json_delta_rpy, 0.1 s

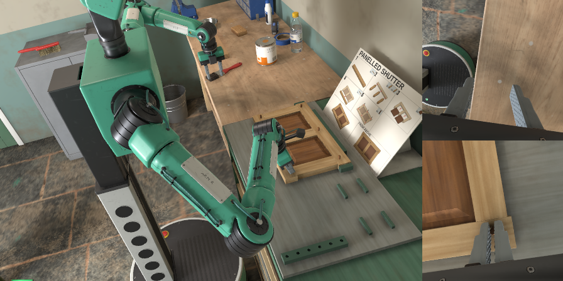R 506 -191 939, 34 0 -94, 1 -100 0, 6. L 376 422 1028, 1 0 -100, 100 1 1, 50. Base. Camera 216 -1058 1870, 4 77 -64, 97 -19 -18

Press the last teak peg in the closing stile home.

{"right": {"grip": 0.20}}
